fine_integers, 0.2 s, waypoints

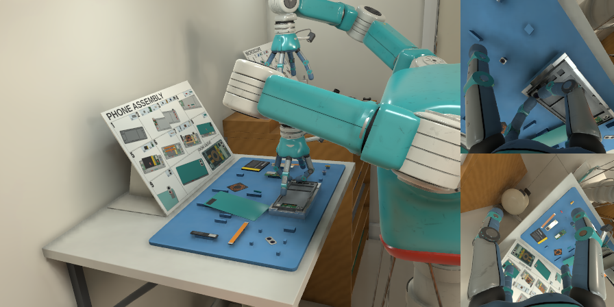R 436 -311 268, 0 0 -100, 1 100 0, 126, tips 0 -73 123, 72 0 123, 0 72 123, -72 0 123. L 360 -77 33, 0 0 -100, -100 2 0, 8, tips 0 11 111, 90 0 114, 0 -11 112, -90 0 113. Base. Camera 83 892 480, 40 -85 -33, -91 -39 -9
43619,-31124,26760,-128,-31393,-15,12610,0,-7256,12322,7236,0,12328,0,7239,12327,-7237,0,12328,36045,-7740,3300,-21940,22434,51,816,0,1090,11119,9020,0,11359,0,-1065,11156,-8988,0,11334,0,0,0

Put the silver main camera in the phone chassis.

43614,-31115,26762,-127,-31393,-13,12610,0,-7253,12323,7235,0,12329,0,7235,12329,-7235,0,12329,36033,-7719,3258,-21938,22437,48,1464,0,1490,11119,9012,0,11366,0,-1465,11156,-9029,0,11304,-2,0,3
